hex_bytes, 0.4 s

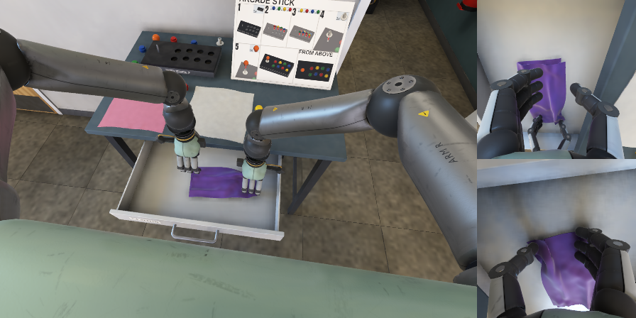R 52 751 346, 0 100 0, -15 0 -99, 58, tips 0 -39 144, 23 38 146, 0 37 145, -23 38 146. L -152 676 384, 0 100 -1, 15 1 99, 44, tips 0 32 145, 23 -30 147, 0 -30 147, -23 -31 147. Base. Head 8 60. Camera 1476, 0 87 50, 100 0 0

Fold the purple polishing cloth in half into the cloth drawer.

8037B68037B97F7807A4080091A7E480076C8058007677FA800765805800800800800800800A51800800800800800800800800800800800800800800800800800
